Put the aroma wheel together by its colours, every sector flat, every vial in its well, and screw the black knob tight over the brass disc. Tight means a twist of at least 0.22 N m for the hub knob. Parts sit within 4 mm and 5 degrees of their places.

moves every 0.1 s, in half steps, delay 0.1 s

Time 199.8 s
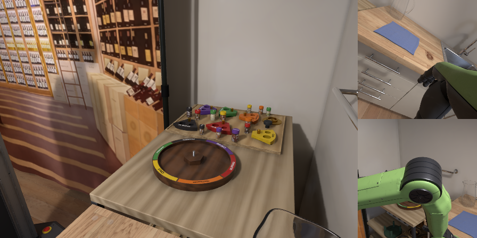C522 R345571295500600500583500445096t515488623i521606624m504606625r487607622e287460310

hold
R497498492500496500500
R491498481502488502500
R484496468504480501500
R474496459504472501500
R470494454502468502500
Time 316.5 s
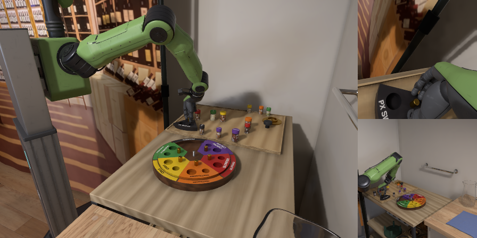C522 R507598491501600500477500597027t515526625i524568626m507567625r490540566e482497432

Rt500505500i500494500m500497501
R500498502t500506500i500493500m500496501
Rt500506500i499493499m500495500
Rt500505500i499493500m500494500
Rt500505500i500494500m500494500
Rt500505500i500494500m500494500
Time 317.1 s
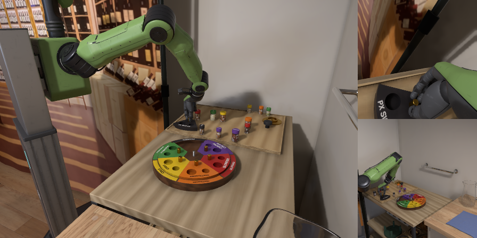C522 R507598491501600500477501597011t515533625i524558626m507560626r490540566e482497432

Rt500500499i500498499m500494499
Rt500500499m500494499
Rt500504499i499496499m500499500
Rt501510498i499495499m500499499r500500499
Rt501514496i499494498m499498498r500500497
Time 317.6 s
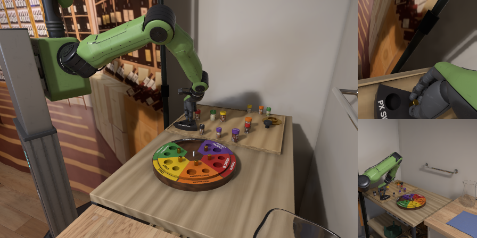C522 R507598491501600500477501597006t515534625i524555626m507554626r490540566e482497432

Rt501512497i499494498m499497498
Rr500500497
Ri498493498r500500497
Ri498492497m500497499r500500497
hold
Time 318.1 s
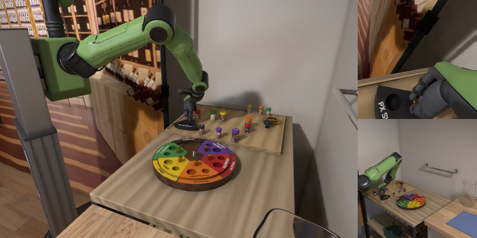C522 R507598491501600500477500597004t514536624i524556626m506554625r490540561e482497432

Rt502510497r500501497
hold
Rt502511496r500501497
hold
Rt502512496i498492497m500497498r500501498
R500494500
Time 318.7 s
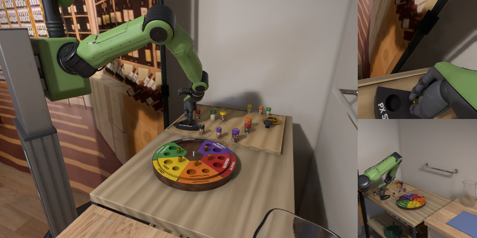C522 R507598491501600500477500597004t514536624i524555626m506554625r490541557e482497432

R500482500t503512496r500502499e500484500
R500470500i497491497e500470500
R498458500e500460500
R498450500t502513496e500454500
R498440500i498490496e498450498
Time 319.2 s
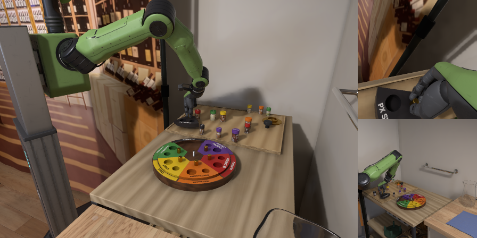C522 R508592491501600500477500597004t515536624i524556626m506554624r490544555e482492432

R500442500m500496499e498450500
R500446498e500452500
R498450498e500454500
R498450498e500454500
R498450498e500454500
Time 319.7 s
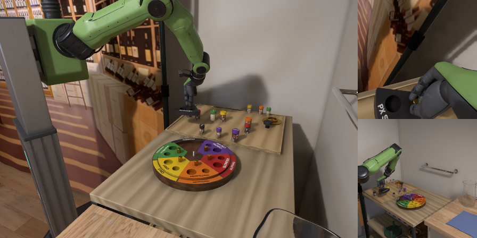C522 R508578491500600500476500597003t514536624i525555626m506554625r490544555e482478432

R497452496e500454500
R498450498e500454500
R498450498e500452500
R498450498t504514495m500497498e500452500
R498450498e500454500
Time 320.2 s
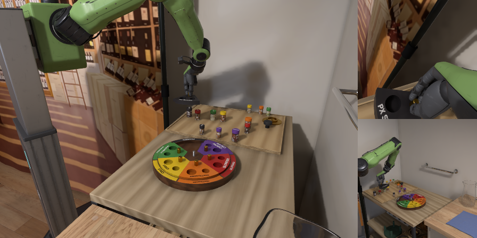C522 R508566491500600500476500597003t514536624i525555626m506554625r490544555e482466432

R498450498e500452500
R498452498e500454500
R498458498e500456500
R498468498e502464502
R498482498e500480502
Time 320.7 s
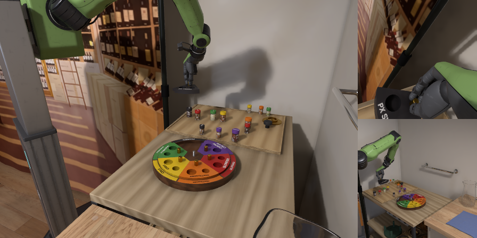C522 R507554491500600500476500597003t515537624i525556626m506554625r490544555e482454432

hold
hold
hold
hold
Rt503513496i497489496m500497499 B500500499
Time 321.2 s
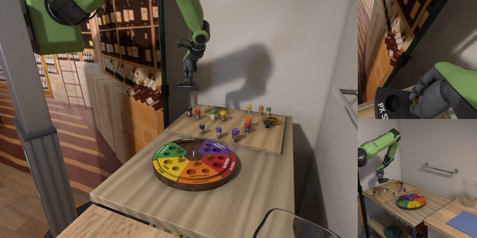C522 R507552491500600500477500597003t515537624i525556626m506554625r490544555e482451432

R500498502 B500500491
B500500475
B500500455
R499500496 B500500441
B500500436
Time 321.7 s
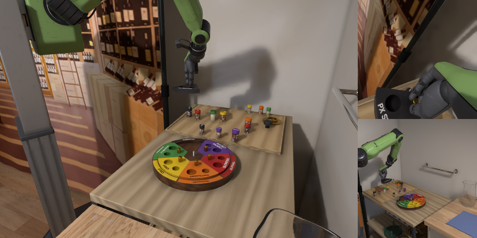C522 R508552479501600499485501599003t515536624i525555626m506554625r490544555e479451425

B500500440
R500498502 B500500450
B500500467
B500500486
R501498504
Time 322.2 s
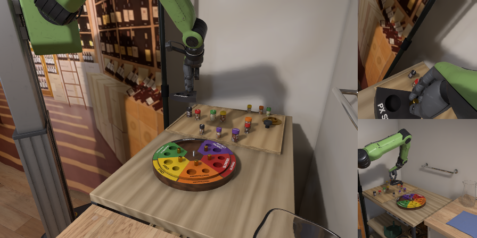C522 R506552454501600500502500600003t515536624i525555626m506554625r490544555e467451404

hold
hold
hold
hold
R500498500
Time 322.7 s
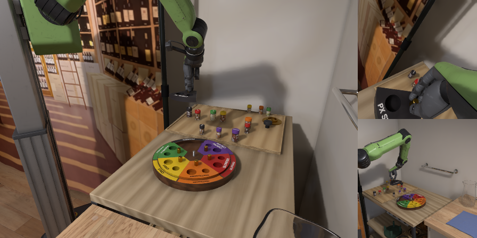C522 R506552454500600500502500600003t515536624i525555626m506554625r490544555e467451404

R500488500e500488500
R500472502e500472500
R498458500e500460500
R498458500e500460500
R498470500e500470500
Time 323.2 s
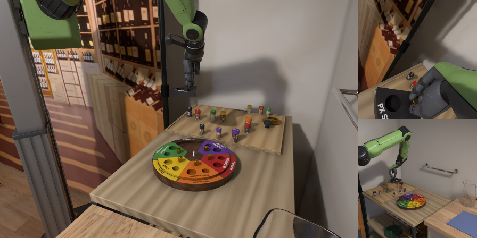C522 R506546454500600500502500600003t515536624i525555626m506554625r490544555e467446404

R500488500
R500498500
hold
hold
hold
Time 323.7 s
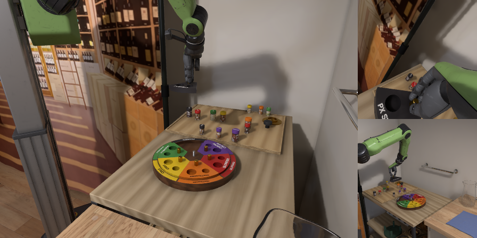C522 R506543454500600500502500600003t515536624i525555626m506554625r490544555e467443404

R496510497502510500500
R493526491502520502500
R490540483504530501500i497488495m500498499
R489546479504536501500
R487548478504538501500
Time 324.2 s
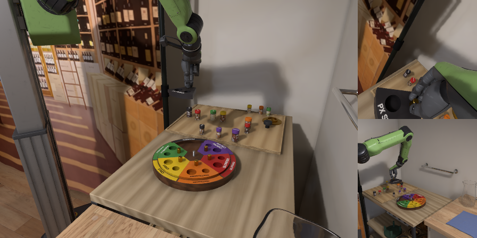C522 R505549452500600502518498598003t515536624i525555626m506554625r490544555e465446400

R487546478504538499500
R487542480504540499500
R487540478504540499500
R487538476504540497500
R487536476504540497500
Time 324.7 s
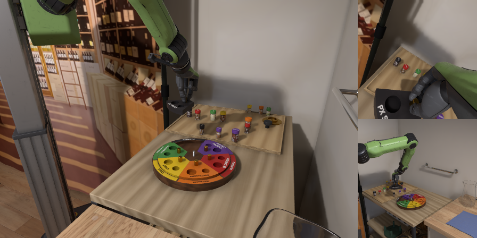C522 R501561446501600506550494586003t515536624i525555626m506554625r490544555e459458388

R487532476504540497500
R489528475504538497500
R489526477503538496500
R489522477503540496500
R489520477503540496500
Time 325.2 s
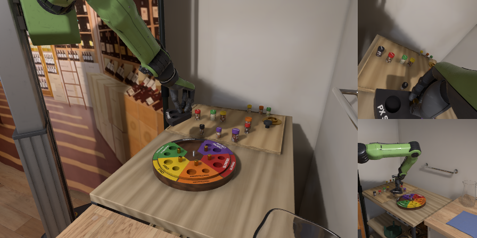C522 R499568440506599508577490563003t515536624i525555626m506554625r490544555e448470378

R491518477503538496500t505514496
R491518477503538496500
R491516479503538496500
R493514481503538496500
R495512480504540497500
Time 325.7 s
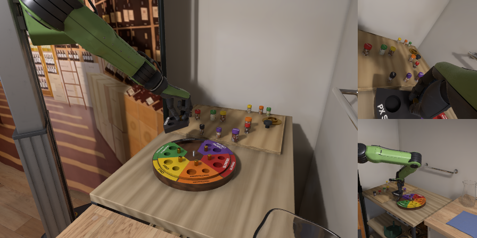C522 R497573434513599508593485533003t515536625i525555626m506554625r490544555e435485372

R498510482504540497500
R500510484504540497500
R500510486504540497500
R502510486504540499500
R504510487502538500500
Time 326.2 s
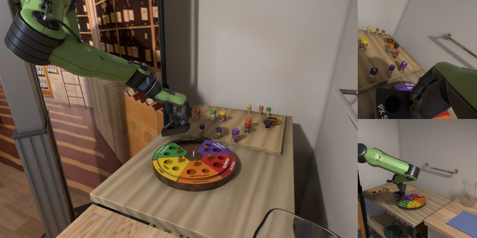C522 R497576429518598507598482498003t515536625i525555626m506554625r490544555e422502372

R507510489502538502500
R509510493502540502500
R511508492503540504500
R513508494503540506500
R515508494503538506500
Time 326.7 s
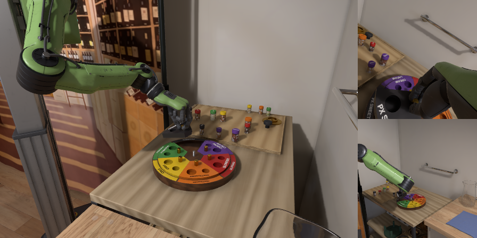C522 R499579427517598503592485464003t515536625i525555626m506554625r490544555e415520381

R516510498503538508500
R518510498503538510500
R520514499504538512500
R522516499506536511500
R520522501506530511500
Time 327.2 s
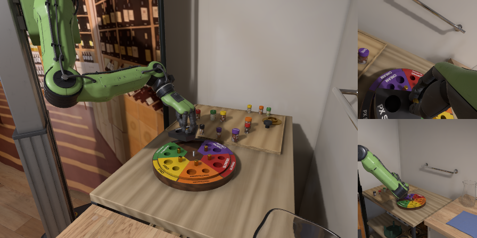C522 R503582426509600502575494434003t515536625i525555626m506554625r490544555e418535395

R516526502506524511500
R510532501505516507500
R504532499504508503500t505512496i497490497m500499500
R500520500502502502500t504510497i497492497
R500506500
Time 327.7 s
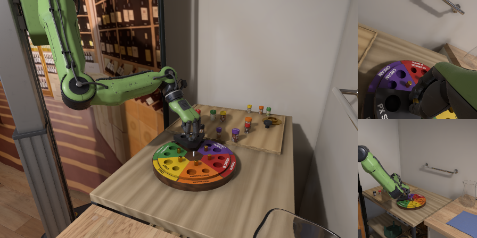C522 R506590426503600505564502423004t516536625i525555626m506554625r490544555e423540405

R500500500
hold
hold
R500500500500496498500
R498502502499492496500
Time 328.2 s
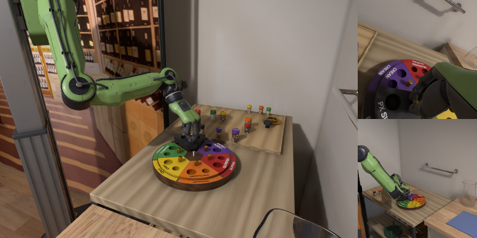C522 R506590426503600505564502424004t516536625i525556626m506554625r490544555e423541406

R498504502
R500506502
R500510502502500500500
R500512502
R500512500
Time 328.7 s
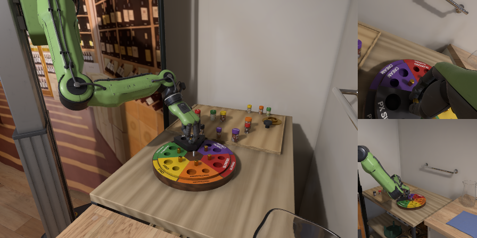C522 R506592427504600506567502426004t516536625i525556626m506554625r490544555e422541405

R500512498
R499508496
R499504494
R501500494
R501500494498500500500t502512496i497489496m500498499
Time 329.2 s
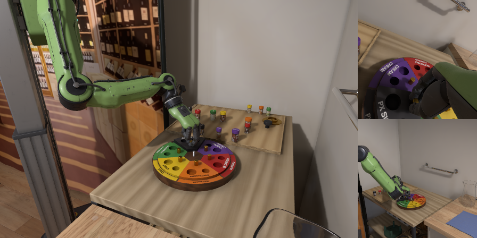C522 R506594425504600507567502426004t516536625i525556626m506554625r490544555e421541405

R499502496t503513496
Rt503514495i497488496
R500506498500500500500
R500508498
R500512500500500502500
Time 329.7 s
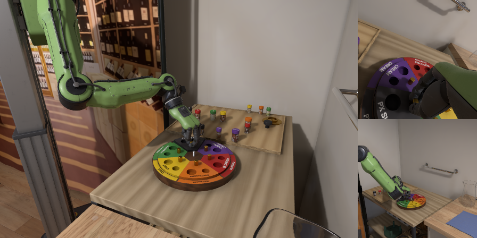C522 R506594425504600506567502426004t516536625i525555626m506554625r490544555e421541405

R500512500
hold
R500502500500500500500
hold
hold
Rt501507498i498495498m500499500
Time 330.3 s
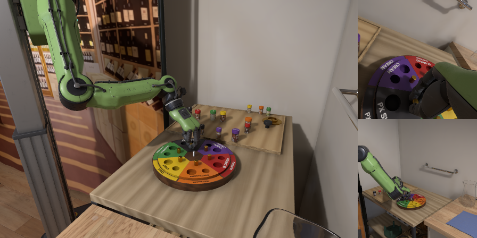C522 R506596425503600507567503426004t516536625i525555626m506554625r490544555e421541405

R500498500t500501500i500500501m500500501
Rt500499500i500501500m500502500
R500496500t500498500i500502500m500503500
R500494500t500497499i500504499m500504499
R498492500t500494499i501511499m500508500r500499502
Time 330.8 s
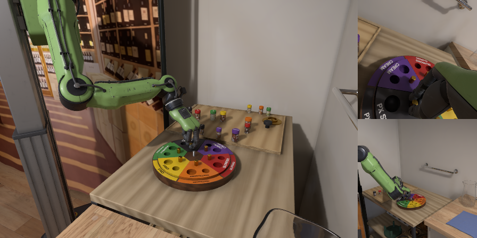C522 R506595425503600506567503426009t515532625i524555627m506556625r490544555e421541405

R498492500t500493499i500512498m500509500r500497506
R500488500498500498500t500496500i499507499r500497506
R500484500t500500501r500498506
R500480502t500501500r500500505
R500486502i500499500
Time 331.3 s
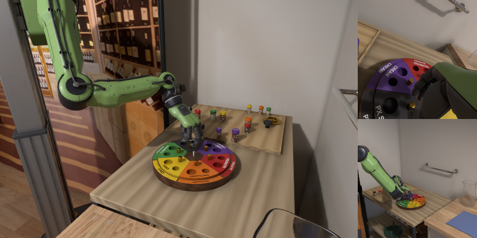C522 R506592425504600505567501426024t515527625i524567626m506565625r490540563e422540404

Rr500500502
hold
R500500500500500500500
hold
Rt500496501i500506501m499497498
Rt500484502i498519502m499485486
Rt500471501i497531500m499478467
Rt500468498i494530497m500484458
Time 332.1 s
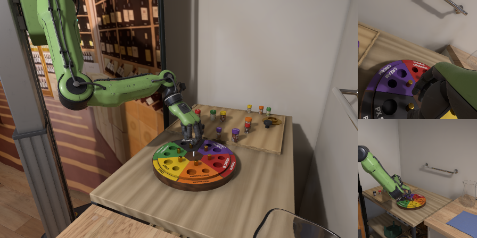C522 R506591425504600505567501426030t515522625i523574627m506559620r490540566e422540404

Rt500476497i494520496
Ri495509497m501499487
Rm501500495
Ri499501500m500501496
Rm500501497
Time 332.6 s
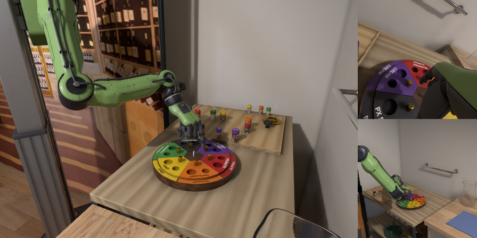C522 R506591425504600505567501426071t515488623i516605623m506543577r490540566e422540404

hold
R509500509500496500500t500513502i499488502
R525498523500486502500t500517502
R542496539500476502500i500488501
R558496553498468502500t500509500i500489500
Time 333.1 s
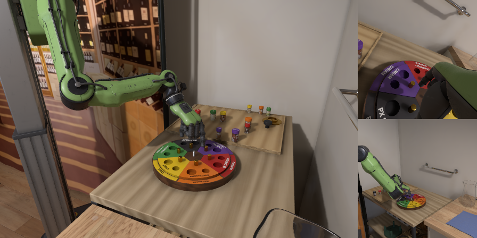C522 R508591427503600505570501429056t515499625i515596626m506544574r490540566e423541406

R565494560498462502500t500509500i500489500
R567492562496460501500t500510500i500490500
R563492562496460501500t500509500i500489500
R561494561494462499500t500508500i500490500
R556492555494466499500t500507500i500495500
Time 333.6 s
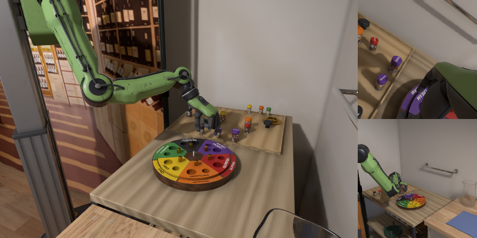C522 R523590441500600503589501454032t515514625i515579626m506544574r490540566e433544420

R549492548494470499500t500500499i500495499
R538494539496476499500t501505498i501491498m500500498r500500498
R526496529496482499500t500502500i500497500m500500499r499500500
R515498518498488498500t500506500i500496500m500500499r500500499
R507498507t500500501i500504501m500500501r500500501
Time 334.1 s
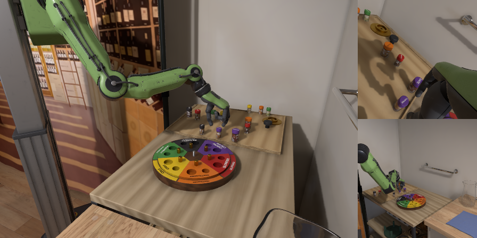C522 R535588453500600498597499478020t515521624i515569625m506543573r490540565e442543431

Rt500499500
Rr500500501
Rm500500501
hold
R500500502
R501506508
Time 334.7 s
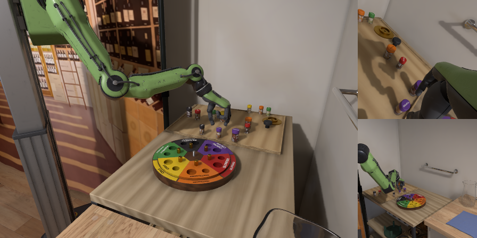C522 R536588454501600498598499480021t515521624i516572626m506543574r490540566e442543431

R502514514502498502500
R504524512502498502500
R503530506
R500530500502500500500
R498522500502500500500
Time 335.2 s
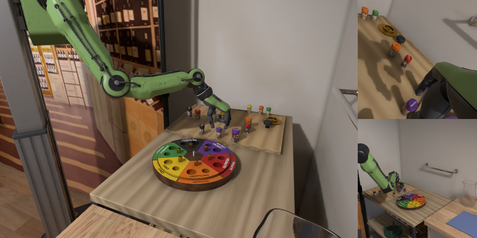C522 R536593456500600499598500481021t515521624i516572626m506543574r490540566e443543434

R498512500
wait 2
R500500500
Rt500504500i500496500
Rt500505500i500495500
Rt500505500i500495500
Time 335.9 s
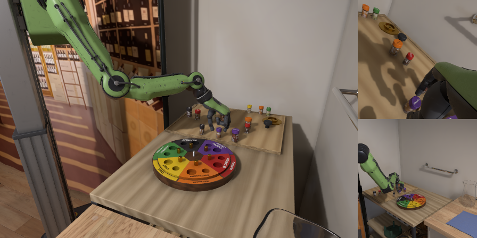C522 R536595456500600500598500481020t515522624i516572626m506543574r490540566e442543434

Rt500504500i500495500
Rt500504500i500495500
Rt500504500i500494500
Rt500504500i500494500
Rt500501500i500497499
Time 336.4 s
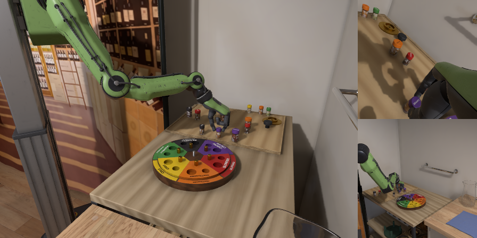C522 R536595456500600500598500481010t515529624i516564626m506543574r490540566e442543434

Rt500505499i501494498m500500499r500500499
Rt500510497i501490497m500500497r500500497
Rt501511497
Rt501511497i501489497m500500497r500500497
R500496500i502489497m500500497r500500497
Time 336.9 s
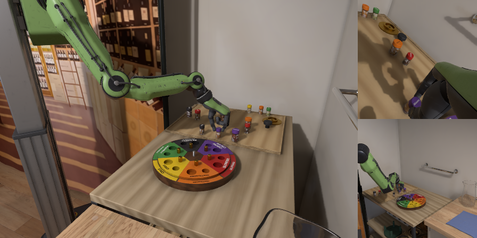C522 R536595456500600500598500481008t515530624i515562626m506543572r490540563e442543434

R495476493500504500500m500500497
R489456479498512500500m500500497r500500497
R478450455500522500500
R467458434500532500500m500500497r500501497
R457472421500538500500
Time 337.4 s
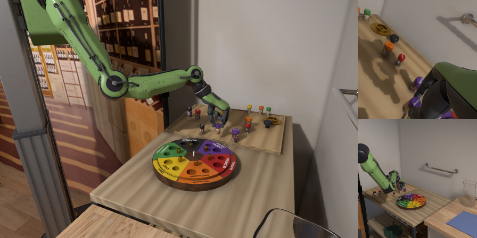C522 R534588451500600500596500473008t515530624i516562626m507544568r490540559e441543430

R457480419498538500500m500500497r500501498
R460492427498534498500
R465502438498528498500
R476516459500518500500m500501498r500502499
R489522479
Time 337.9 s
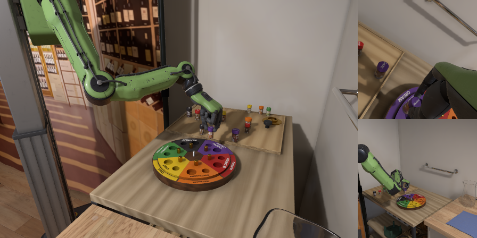C522 R524585432501600499584499446008t515530624i516562626m507544564r490542556e435541414

R497518492500502502500
hold
R500500500
hold
hold
hold
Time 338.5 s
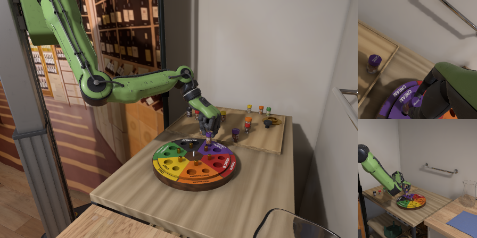C522 R523588430500600499582499442008t515530624i516562626m507545563r490543556e434541413

R500502500
R500506498500502500500
R500510498
R500510500500502502500
R500512500
R500512500
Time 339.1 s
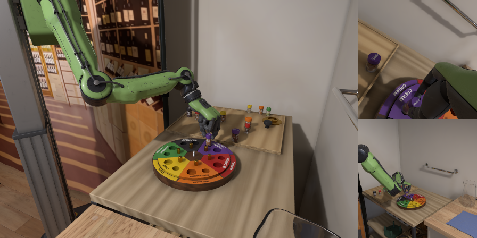C522 R522589429500600500581500442008t515530624i516562626m507545563r490543556e434541414

R500512500502500500500
R500510500
R498510500
hold
hold
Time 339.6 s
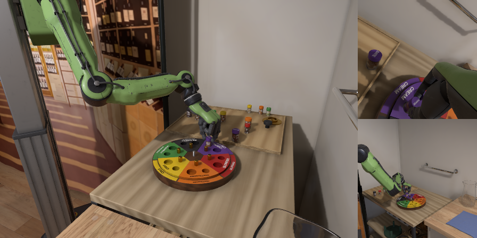C522 R523592429499600501581501442008t515530624i516562626m507545563r490543556e433541414

hold
R500498500t501506499i501494499
Rt500501500i500499500
R500494500t500499500i500501500
R500490502t500497500i500502500
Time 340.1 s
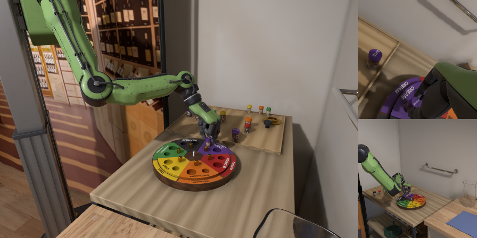C522 R522592429499600501581501442010t515529625i516563626m507545563r490543556e433541414

R499476506498498500500t500496500i500503500
R498462516496494499500t500493500i500508500m500500502r500499502
R499464538498482500500i499508499m500499506r500498506
R496480561498470502500r500497506
R494494575498462502500m500500506r500498506
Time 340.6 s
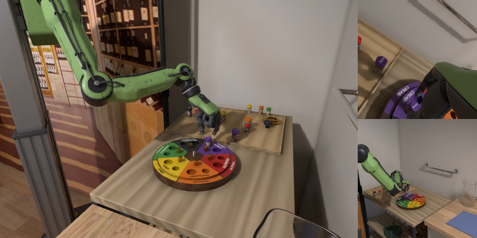C522 R522586434500600499586500448021t515522625i515571626m507544567r490542560e434541414

R494502579500462500500m500500506r500499505
R494508579500462500500
R494510575500464500500
R493508570500466498500
R494508559500472498500
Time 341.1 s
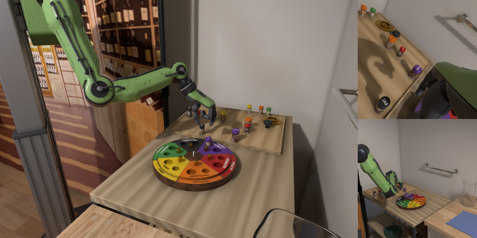C522 R521587453500600498598500479022t515521625i515573625m507544573r490540566e431546424

R494508545500480498500m500500501
R494506533502486498500
R496502519
R499502508500496500500
hold
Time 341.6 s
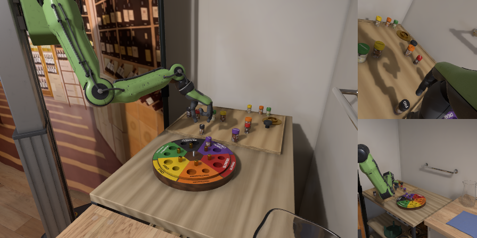C522 R520588462502600498600498493022t515521625i515573625m507544574r490540566e429548429

hold
R499506508502500502500
R500516514
R500526512502498502500
R501532506
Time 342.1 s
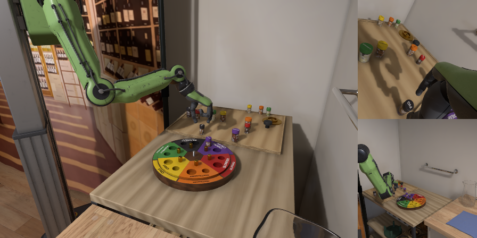C522 R520590464500600499600500494022t515521625i515573625m507544574r490540566e429549431

R500528502502500500500
R500522500502500500500
hold
hold
R500500500
